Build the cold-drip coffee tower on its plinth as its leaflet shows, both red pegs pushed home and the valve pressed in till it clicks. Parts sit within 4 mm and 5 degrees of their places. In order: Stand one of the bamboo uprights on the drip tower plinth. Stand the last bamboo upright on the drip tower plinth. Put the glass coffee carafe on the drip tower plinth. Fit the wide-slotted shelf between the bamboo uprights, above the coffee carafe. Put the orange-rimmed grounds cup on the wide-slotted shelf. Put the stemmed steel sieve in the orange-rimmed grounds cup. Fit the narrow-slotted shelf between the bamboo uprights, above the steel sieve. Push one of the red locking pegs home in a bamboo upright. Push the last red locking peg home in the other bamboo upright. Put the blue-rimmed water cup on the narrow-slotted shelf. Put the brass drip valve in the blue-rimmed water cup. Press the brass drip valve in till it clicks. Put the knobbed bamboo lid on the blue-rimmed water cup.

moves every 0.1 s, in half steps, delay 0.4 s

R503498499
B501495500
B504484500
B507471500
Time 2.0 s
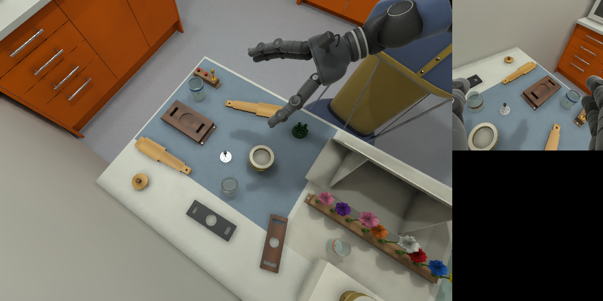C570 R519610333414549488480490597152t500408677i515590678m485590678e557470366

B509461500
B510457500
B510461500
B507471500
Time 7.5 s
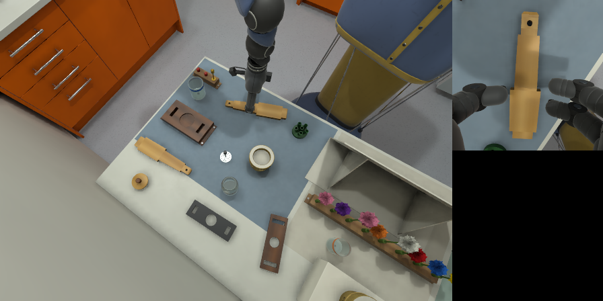C570 R517677368500600500521500598048t500464659i515534660m485534660e467525437

R504526497e475562516
R504540497e469586515
R501546498e471588516
R503546499e475584516
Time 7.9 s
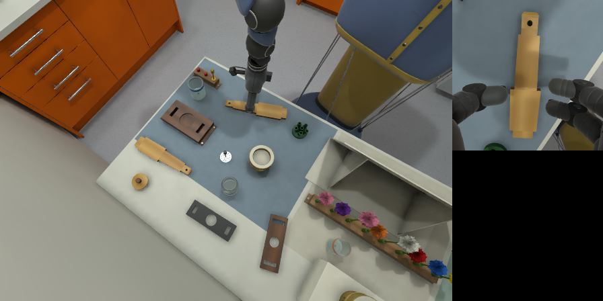C570 R517677367499600500521500598048t500464659i515534660m485534660e467526437

R503538499t500504500i500496500m500496500e480576514
R503526499i500495500m500495500
R503518499t500504500
R504510500t500506500i500495500m500495500
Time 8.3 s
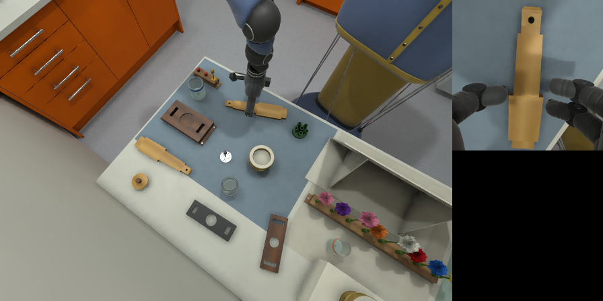C570 R517686367500600501521499598048t500464659i515534660m485534660e462544439

Ri500495500m500495500
R502498501498500499500t500504500i500495500m500495500
Rt500498499i500495500m500500501
Rt500500499i500499500m500499500
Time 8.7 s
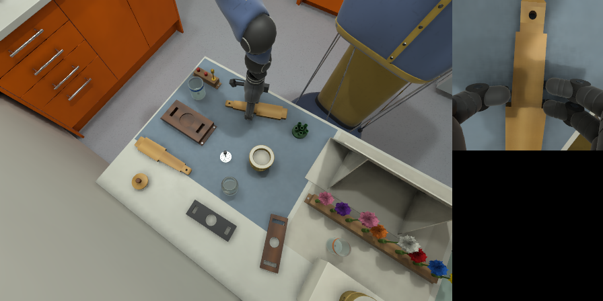C570 R517692367500600501521499598039t500468659i515530660m485530660e460550438

Rt500502498i500499499m500498499
Rt500504499i500499500m500497499
R503496499
Rt500504499i500498500
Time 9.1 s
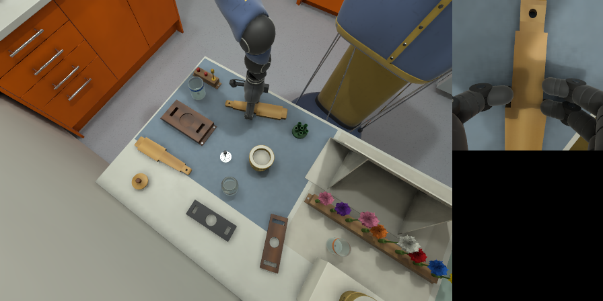C570 R517692367500600500521500598034t500470659i515525660m485527660e460551440

R503496499t500504498i500497499m500497499
R503496499t500505498m500496499
Ri500496499
R503494499
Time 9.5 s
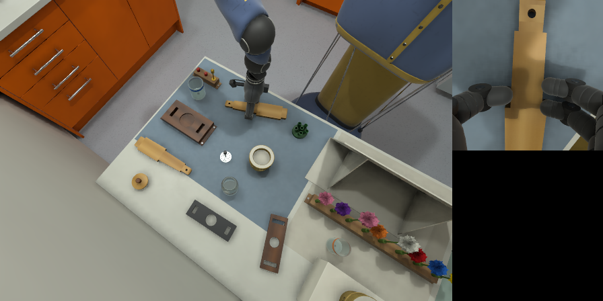C570 R517692367500600500521500598033t500471659i515526660m485527660e460550440

Rt500507497i500495498m500494498
hold
R502496501t500508497i500494497
R502494501
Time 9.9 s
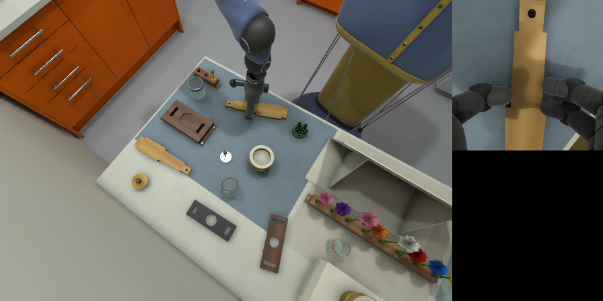C570 R517691367500600500521500598033t500471659i515526660m485527660e460550440

Rt500509496i500493497m500493497
R503494499
R503494499
R503494499t500510496i500492497m500492497
R503490499
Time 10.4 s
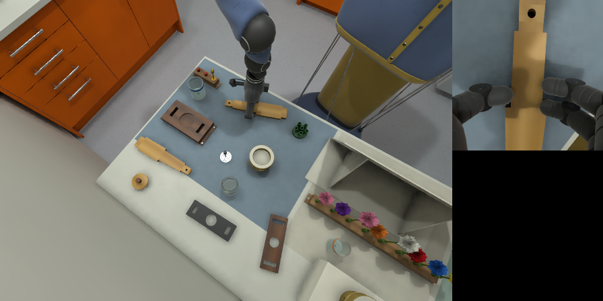C570 R517691367500600500521500598033t500471659i515526660m485527660e460550440

R503476499
R503462499t500511495i500491496m500491496
R504456500
R504460500
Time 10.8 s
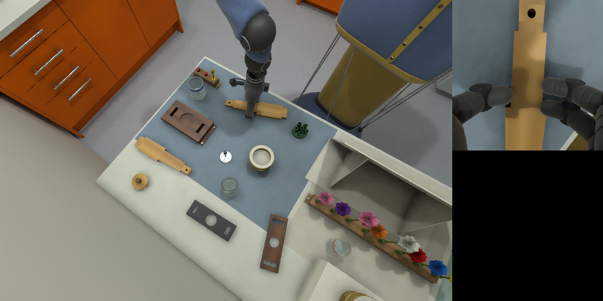C570 R517690367500600500521500598033t500471659i515526660m485527660e460549440

R502474501
hold
hold
hold
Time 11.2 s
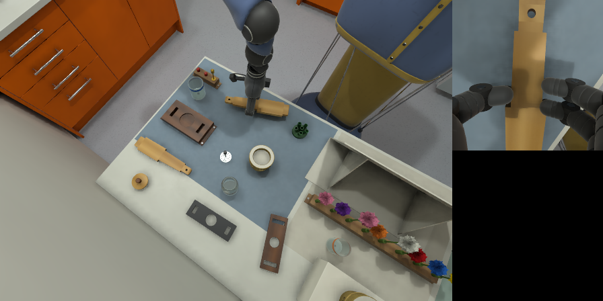C570 R517682367500600499521501598033t500471659i515526660m485527660e461545442

R503490499497506501500
R502482501494512499500
R499474502489522499500e500494553
R496470500488528498500
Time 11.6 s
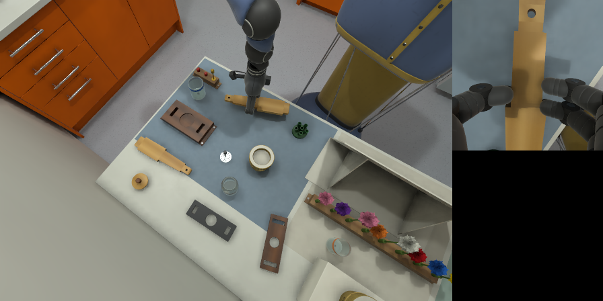C570 R517681367500600500521500598033t500471659i515526660m485527660e461544443

R494468499486532497500
R493468501485534494500
R488470500485536494500
R487472499487538495500
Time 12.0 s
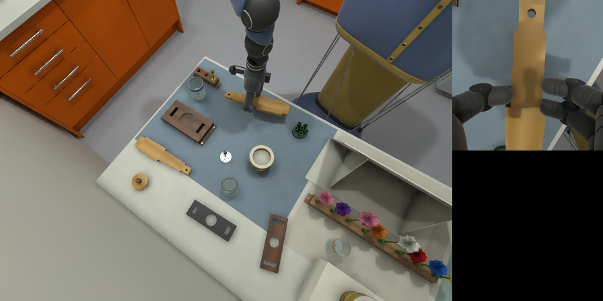C570 R516677367500600493535506593033t500471659i515526660m485527660e461543451

R488472498488538493500e505506565
R488472498488536493500e507504561
R488474498488536493500
R485476498488536493500
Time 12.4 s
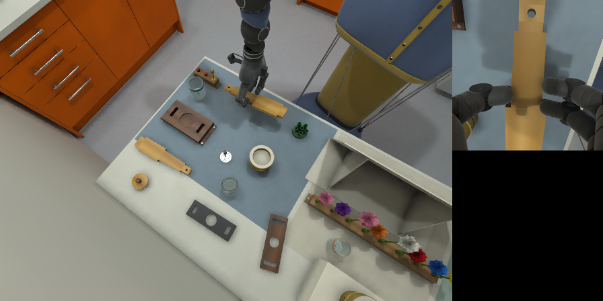C570 R514671367500599483559514580033t500471659i515526660m485527660e462544465

R485476498491536492500
R485476498492538491500
R486478497492538491500
R483478497492536491500e509508544
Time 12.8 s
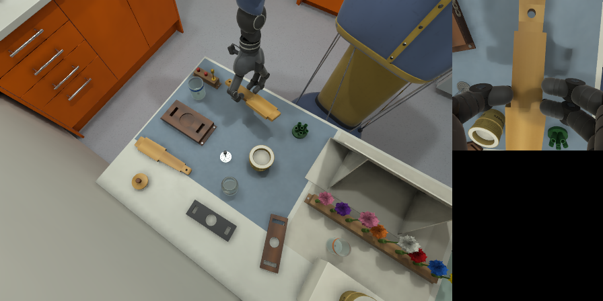C570 R510667366499597474578516560033t500471659i515526660m485527660e463545476

R483478497492536491500e511504538
R483478497492536491500e510506540
R486480497492538489500
R483480497492538489500
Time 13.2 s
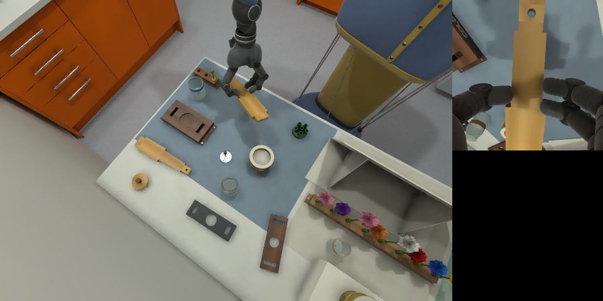C570 R506662366498595469593513535033t500471659i515526660m485527660e465546484

R481480496492536489500
R482478495493536487500
R484480496494536485500
R483480497494536485500e509504528
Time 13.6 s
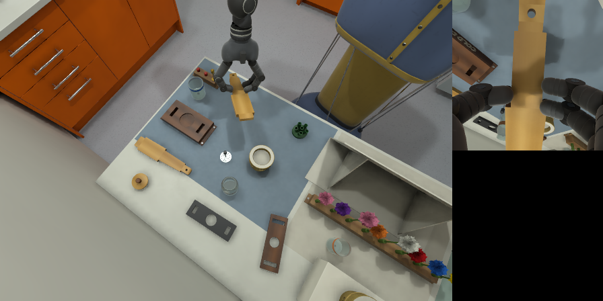C570 R502659365496593465599507508033t500471659i515526660m485527660e466547490

R481482496494534485500e508504530
R482480495493534484500e509510528
R481482496494534483500e509514528
R481482496494534483500e509514528
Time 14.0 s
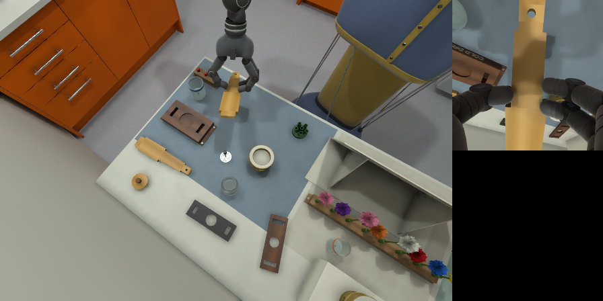C570 R498655364496592462598497481033t500471659i515526660m485527660e468547495

R481482496495534481500e509510528
R481482496495534481500
R481482496494532478500
R482484495494532478500
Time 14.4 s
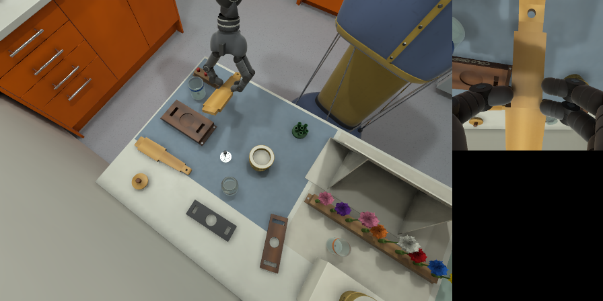C570 R494652363497591459589484458033t500471659i515526660m485527660e469548500

R482484495495530476500
R482484495495530476500
R481484496494528474500
R483486497495528472500
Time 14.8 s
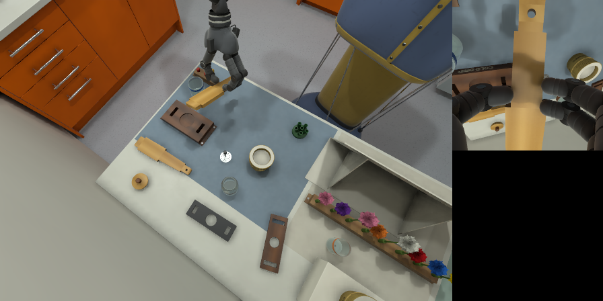C570 R489649362500589455573469439033t500471660i515526660m485527660e471550504

R481488496495526472500
R482488495496524470500e509512521
R482486495496524470500m500492497
R482486495497522469500
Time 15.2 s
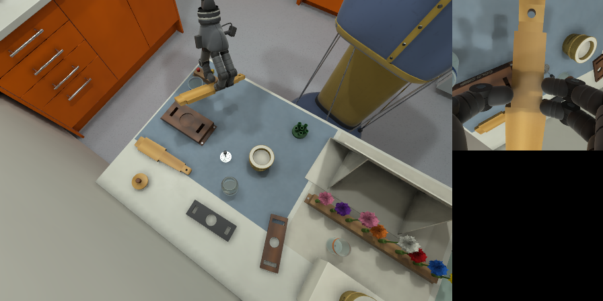C570 R485646362507587451551455426033t500471660i515526660m485527660e472554509

R483488497497522469500
R481490496498520467500
R484492496496518466500
R482490495496516466500
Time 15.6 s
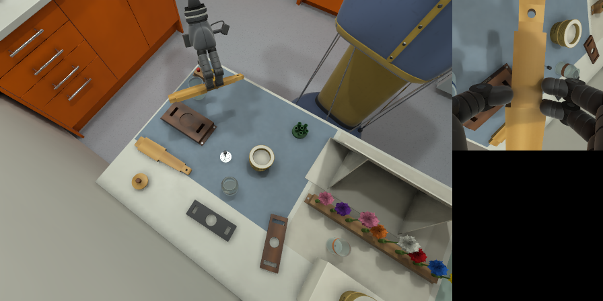C570 R481644360517583447526445421033t500471660i515526660m485527660e473556513

R484492496499516465500
R485492494500514463500
R485494494498512462500
R485496494498510462500e497514496
